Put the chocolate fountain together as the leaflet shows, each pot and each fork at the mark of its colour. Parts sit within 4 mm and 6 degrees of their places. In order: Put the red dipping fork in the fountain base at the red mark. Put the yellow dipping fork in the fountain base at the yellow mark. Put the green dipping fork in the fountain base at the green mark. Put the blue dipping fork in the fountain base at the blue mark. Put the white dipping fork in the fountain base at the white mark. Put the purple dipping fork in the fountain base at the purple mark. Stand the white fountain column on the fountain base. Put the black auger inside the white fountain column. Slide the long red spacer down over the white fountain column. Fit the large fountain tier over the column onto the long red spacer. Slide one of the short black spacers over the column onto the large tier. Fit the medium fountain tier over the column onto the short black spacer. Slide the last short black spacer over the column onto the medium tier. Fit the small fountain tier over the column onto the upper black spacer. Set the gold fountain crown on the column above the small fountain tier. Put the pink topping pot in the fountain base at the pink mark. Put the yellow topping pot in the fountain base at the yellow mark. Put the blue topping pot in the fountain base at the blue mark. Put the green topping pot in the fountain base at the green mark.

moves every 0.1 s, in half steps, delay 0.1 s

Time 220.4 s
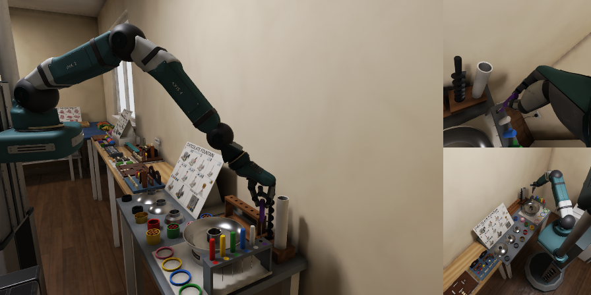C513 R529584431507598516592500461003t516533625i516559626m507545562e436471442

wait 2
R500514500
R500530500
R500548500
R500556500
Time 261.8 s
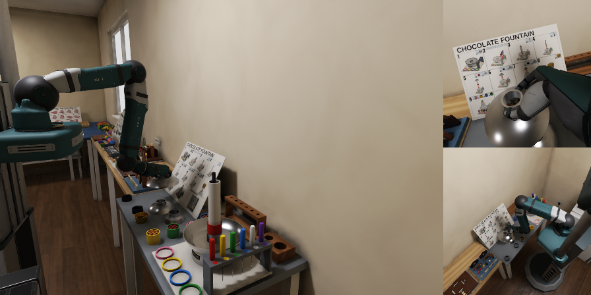C513 R433600549499561579600500501029t515515624i515572625m506544563e416483516

R565436425500524500500
R565438425500524500500
R563438424500524500500
R562436422500524500500
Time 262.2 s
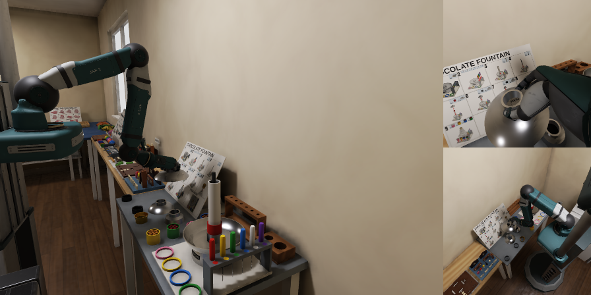C513 R447587533513562578599500484029t515515624i515572625m506545563e421470502

R559436421500524500500
R557436420500524500500
R555436416500524500500
R553436415500524500500
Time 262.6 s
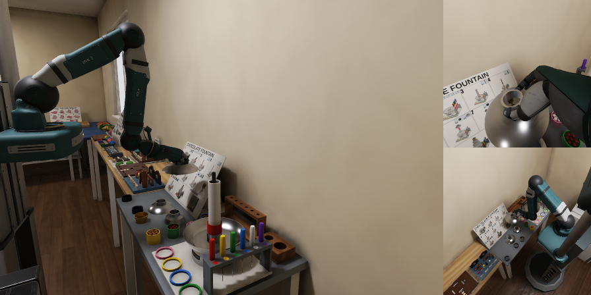C513 R459574517526562574594500467029t515515624i515572625m506545563e421456487

R550436414500524500500
R548436413500524500500
R547436411499524498500
R544436410499524498500
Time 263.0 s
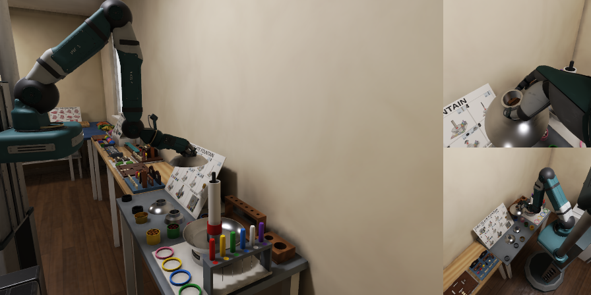C513 R470560500538561569587500451029t515515624i515572625m506545563e414443473

R542436409500524500500
R540436409500524500500
R539436408500522500500
R539436408498522501500
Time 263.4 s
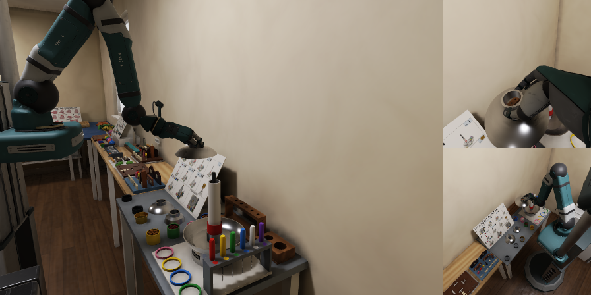C513 R478547482549561562578501438029t515515624i515572625m506545563e404433462

R540438405498522501500
R540446405499522498500
R540460405499522498500
R538494415500520500500
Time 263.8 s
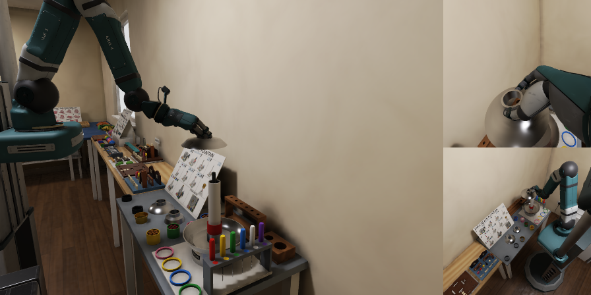C513 R487536463558561553568500426029t515515624i515572625m506545563e395428455

R531532426500516500500
R522560446500512500500
R514570464
R507572478498504501500
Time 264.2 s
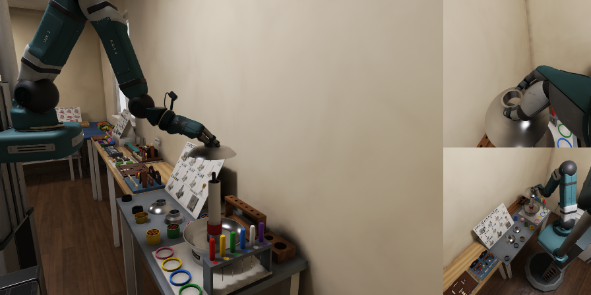C513 R492546451562561549561501421029t515515624i515572625m506545563e407435451

R503570486
R503568490500502500500
R502562493
R500554496
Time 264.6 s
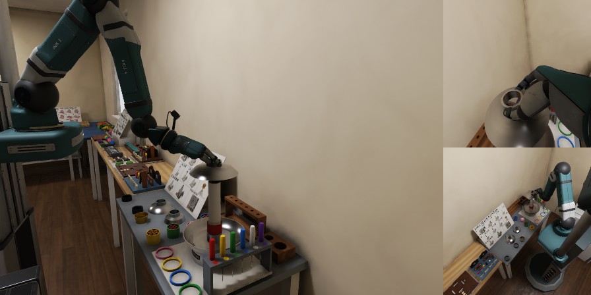C513 R493561449563562547560500420029t515515624i515572625m506545563e419445449

R499542498
R497524499
hold
hold
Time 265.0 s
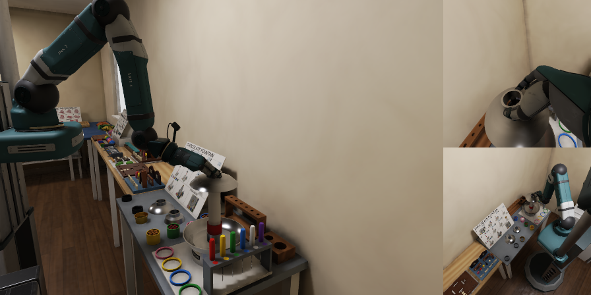C513 R493566449563562547560500420029t515515624i515572625m506545563e423450448

R500498500
hold
hold
hold
R500502500
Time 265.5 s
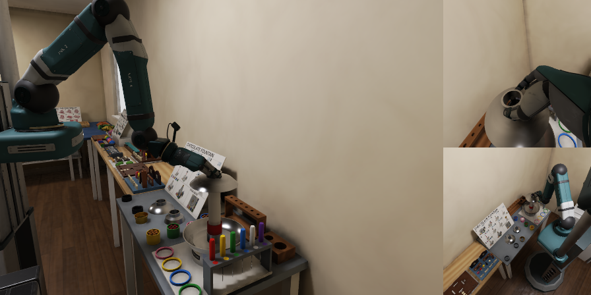C513 R493566449563562547560500420029t515515624i515572625m506545563e423450448

R502504499501500497500
R502510499
R502516499
R500530500
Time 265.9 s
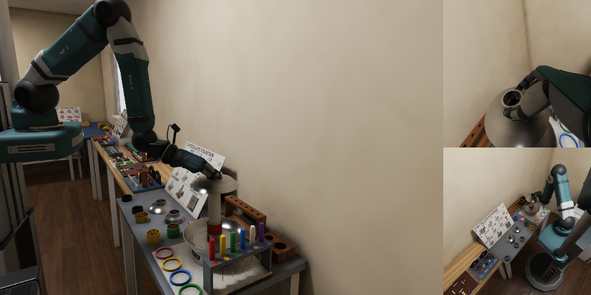C513 R493568449564561547560500420029t515515624i515572625m506545563e425452448

R497544499
R497562499
R500574500
R500580500
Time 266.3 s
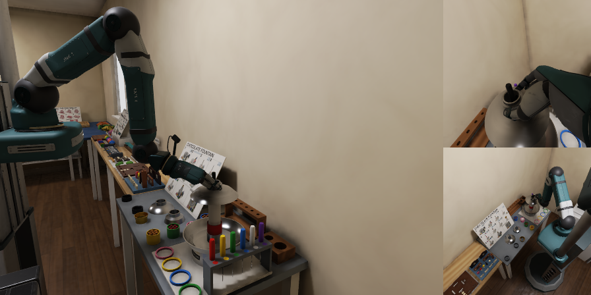C513 R493580449564561547560500420029t515515624i515572625m506545563e433463447

R500580500
R497578499500500500500
R497576499
R499562498
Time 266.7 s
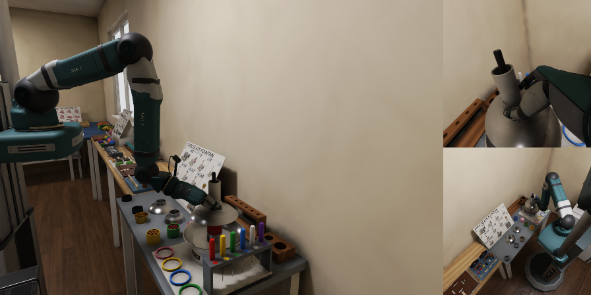C513 R493595449564561547560500420029t515515624i515572625m506545563e438475446

R499544498
R499522498
hold
hold
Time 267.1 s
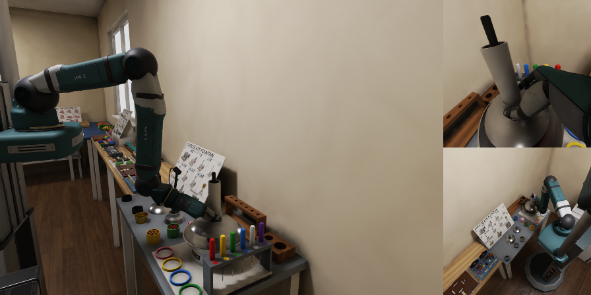C513 R493603449564561547560500420029t515515624i515572625m506545563e442485446

hold
R500500500t501510499i501490498
R500502500t501500500i500499500
Rt500498500i500502500
Rt500496500i500504500
Rt500491500i500513500m500499503
R497498499t500489500i500516500m500499507
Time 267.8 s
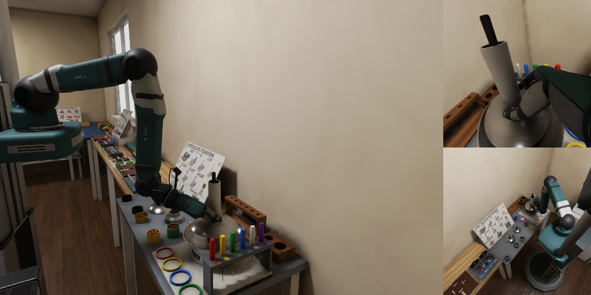C513 R493603449564561547560500420034t515511624i515576625m506545563e442486446

R485488489500502500500t500495500i500511500m500499509
R470476477500506500500t501500500i500503500
R450458466500510500500t500503500m500500505
R437450464500510500500t500502500
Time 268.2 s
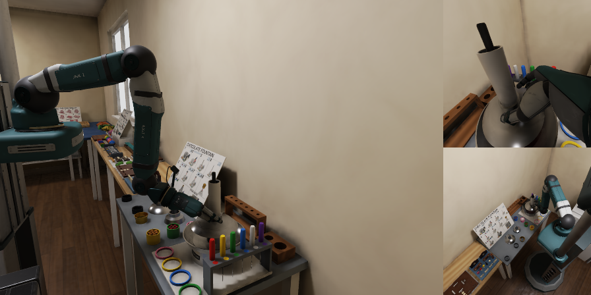C513 R489600446565561546558500418046t515505624i515588626m506543572e440481443

R426464499500504500500
R423490540500494500500
R426510574500486500500m500500501
R430520585500480500500
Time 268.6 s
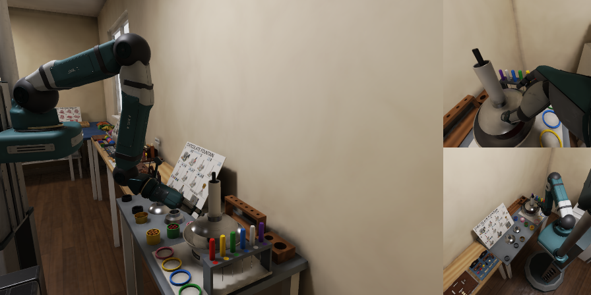C513 R474594448565561545557500418044t515506624i515588626m506543574e440479445

R434522590500478500500
R434524590500476500500
R432524591502474499500
R432524591502472499500
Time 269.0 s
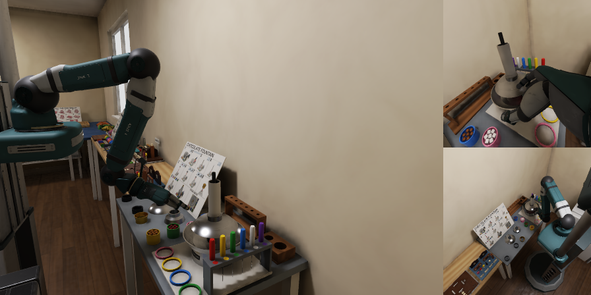C513 R459599466557562555570500428044t515506624i515588626m506543574e443489458

R434522590500472500500
R434522590500470500500
R434522590502468499500
R434522590502466499500
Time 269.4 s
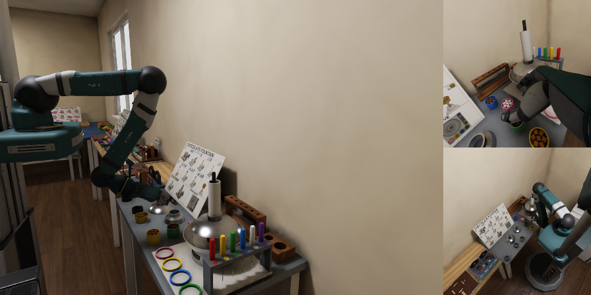C513 R445604484544562565583500444044t515506624i515588626m506543574e442500476

R435522592500464500500
R434522590500462500500
R434524590501462502500
R432524591501462502500
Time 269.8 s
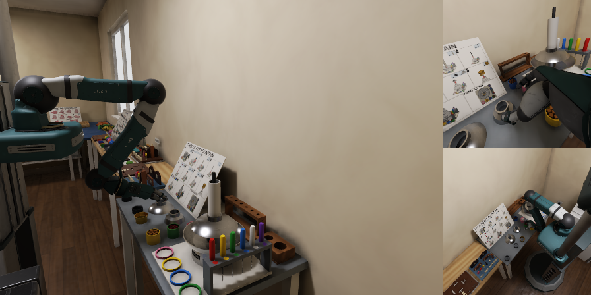C513 R431608502526562574594500467044t515506624i515588626m506543574e434508497

R434522590500462500500
R432522591500462500500
R434522590500462500500
R432522591500462500500
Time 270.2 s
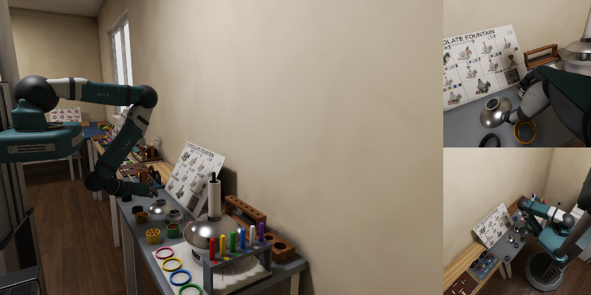C513 R416613521505562579600500494044t515506624i515588626m506543574e420511515

R432522591501464502500
R432522591501466502500
R432520591500466500500
R432520591500468500500
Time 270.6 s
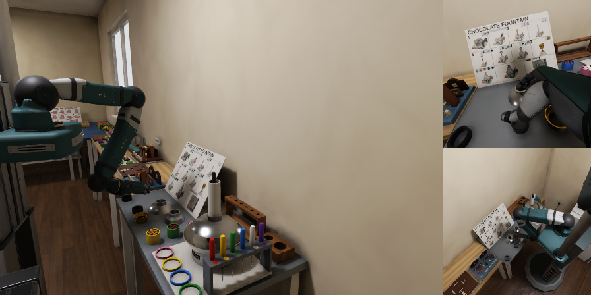C513 R404617537487561578599500516044t515506624i515588626m506543574e407511526

R432522591500470500500
R431522589500472500500
R436524585500474500500
R442526576500478500500
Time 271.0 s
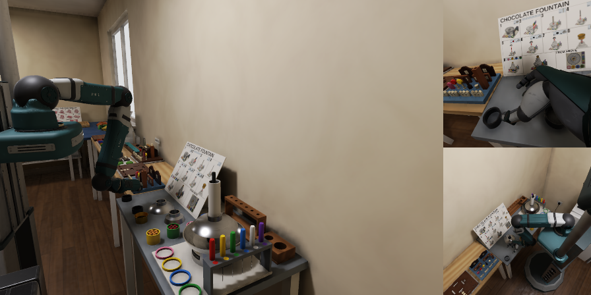C513 R387623557469561573592500539044t515506624i515588626m506543574e387511536

R458528553498484501500
R475528529
R490518513500496500500
hold
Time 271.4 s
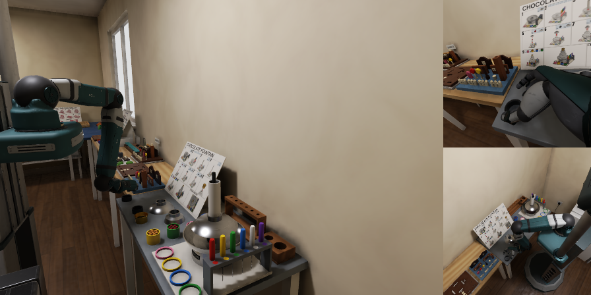C513 R379629567462561569588500548044t515506624i515588626m506543574e381514538

hold
hold
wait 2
R501520497t500505500i500497500
R500540496
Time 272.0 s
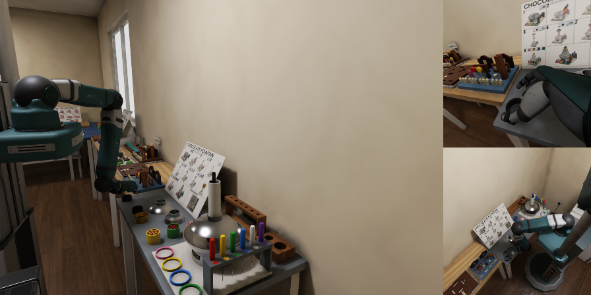C513 R379629567462561569588500548044t515506624i515588626m506543574e381515538

R499542498i500497500
R500532500t500504500i500496500
R501518497t500504500
R501506497i500496500
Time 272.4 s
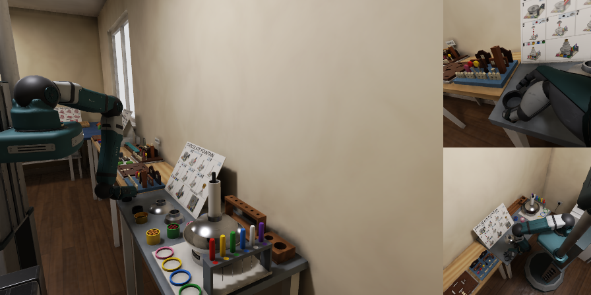C513 R379637567462561569588500548036t515512624i515583626m506543574e381522537

Rt500503500i500496500
Rt500503500i500495500
Rt500503500i500495500
Rt500504500i500495500
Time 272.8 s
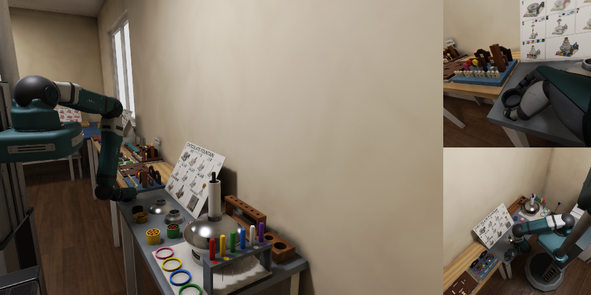C513 R379637567462561569588500548030t515515624i515578626m506543574e381522537

Rt501502500
Rt501508499i501491499m500500498
Rt501514498i502485497m500500497
Rt501516497i502485497m500500497
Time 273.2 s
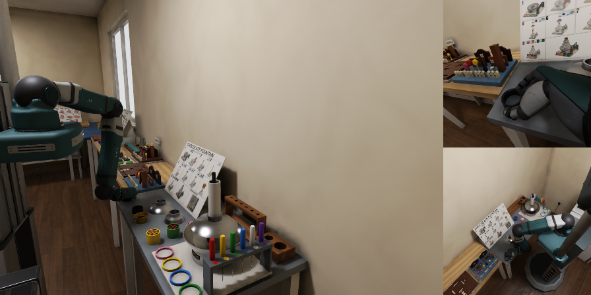C513 R379637567462561569588500548028t515516624i515576626m506543573e381522537

Rt501518497i502483497m500500497
Rm500500497
R500496500m500500497
R502480499t501517497m500500497
R507460495500502500500
